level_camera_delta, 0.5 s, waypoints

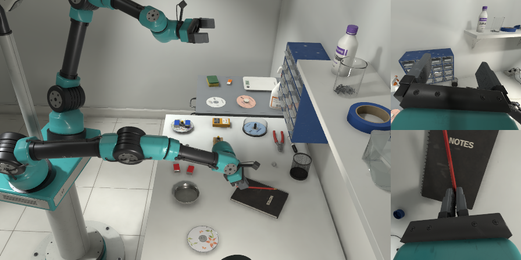R 220 1103 1105, 50 86 -4, -9 1 -100, 7. L 59 531 1358, 96 -11 -28, -26 17 -95, 94. Camera 1169, 1 60 80, 100 -2 0

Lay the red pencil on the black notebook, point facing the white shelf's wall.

R518530498499492500493 L500500500500500500500
